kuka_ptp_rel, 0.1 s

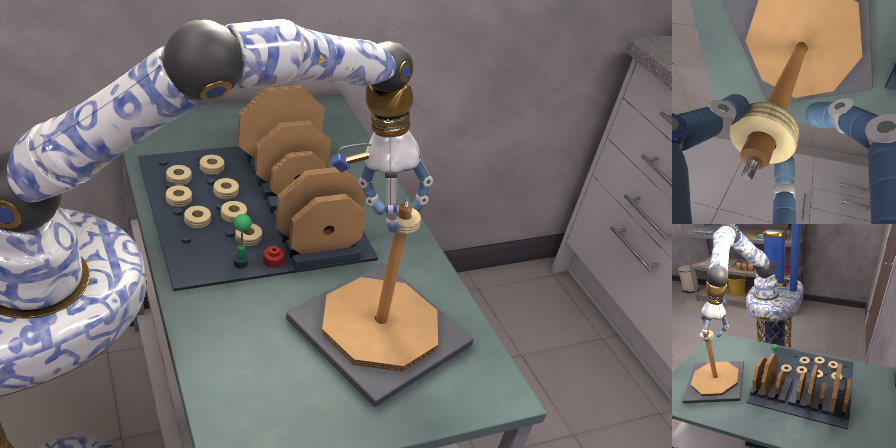R joints 28 43 43 79 -44 67 -37, 625 -73 280, 11 -20 -97, 52 85 -12, 52, tips 0 -38 147, 24 14 144, -32 19 147. Torso joints 580. Base. Camera 42 -947 1091, 37 68 -63, 91 -39 11

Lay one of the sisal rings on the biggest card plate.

PTP_REL {A1 -2.27, A2 -0.50, A3 -2.56, A4 3.32, A5 -4.09, A6 -2.98, A7 4.70}
GRIP(36.9)
